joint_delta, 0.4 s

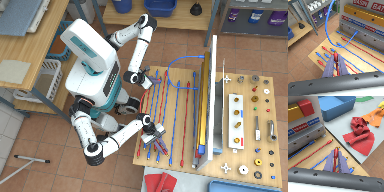R joints 122 41 -125 116 -113 78 -66, 539 -271 889, 53 -33 -78, -60 -80 -7, 16. L joints 130 10 -107 120 -77 98 -26, 378 121 953, 40 47 -78, 80 -59 5, 16. Torso joints 250. Base. Camera 607 -512 2159, -20 38 -90, 95 31 -8

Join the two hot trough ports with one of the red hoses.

R496560511475481368305485 L478450534364403455298484 B500500500
